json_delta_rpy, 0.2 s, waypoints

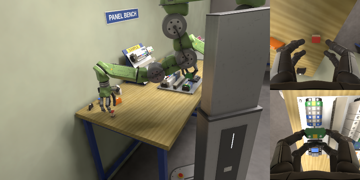R 404 -61 109, 0 0 -100, 70 71 0, 48, tips 19 -31 146, 18 33 146, -18 5 139, -18 -5 139. L 207 578 70, 1 -1 -100, -89 45 -1, 56, tips 19 36 147, 18 -36 147, -18 -36 147, -18 36 147. Base. Camera -764 546 614, 90 -13 -42, -19 -98 -10

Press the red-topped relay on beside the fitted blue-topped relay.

{"right": {"position": {"x": 0.8, "y": -3.5, "z": -9.6}, "rotation": {"roll": 0.0, "pitch": 0.0, "yaw": -0.5}, "grip": 0.26, "thumb": {"thumb_x": -0.3, "thumb_y": 47.9, "thumb_z": -25.5}, "index": {"index_x": 0.0, "index_y": -63.4, "index_z": -42.8}, "middle": {"middle_x": 0.0, "middle_y": -32.0, "middle_z": -25.0}, "ring": {"ring_x": 0.0, "ring_y": 32.0, "ring_z": -25.0}}, "left": {"position": {"x": -3.4, "y": 3.0, "z": -3.8}, "rotation": {"roll": 0.8, "pitch": 0.4, "yaw": 1.3}, "grip": 0.45, "thumb": {"thumb_x": 0.0, "thumb_y": 0.2, "thumb_z": 0.0}, "index": {"index_x": 0.0, "index_y": -0.4, "index_z": -0.2}, "middle": {"middle_x": 0.0, "middle_y": -0.4, "middle_z": -0.2}, "ring": {"ring_x": 0.0, "ring_y": 0.3, "ring_z": -0.2}}, "base": {"forward": 0.1, "left": -0.1, "turn_left": 0.0}}
